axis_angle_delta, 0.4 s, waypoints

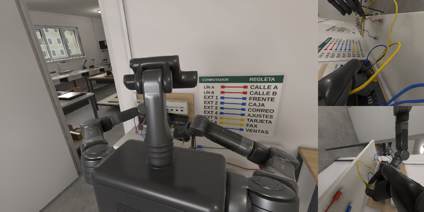R 460 76 962, 64 0 -77, -1 100 0, 3, tips 15 34 125, 15 60 127, 7 43 73, -10 41 64, -21 39 58. L 637 241 938, 68 -5 -73, 5 100 -3, 1, tips 17 -35 124, 16 -58 126, 7 -45 63, -10 -43 56, -22 -42 51. Base. Camera -254 -143 1456, 84 40 -36, 40 -91 -10

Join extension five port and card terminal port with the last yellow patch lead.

right position: 0.0 0.0 -0.1; rotation: 0.15 0.97 0.21 0.1; gripper: 0.0; thumb: 0.0 0.4 -0.1; index: 0.1 -0.4 -0.1; middle: 0.0 0.0 0.0; ring: 0.0 0.0 0.0; little: 0.0 0.0 -0.1
left position: 1.5 0.3 0.1; rotation: -0.11 -0.99 0.07 5.9; gripper: 0.0; thumb: 0.2 -3.4 -1.7; index: 0.7 3.5 -1.9; middle: 0.0 0.0 0.0; ring: 0.0 0.0 0.0; little: 0.0 0.0 0.0
base: 0.0 0.0 0.0
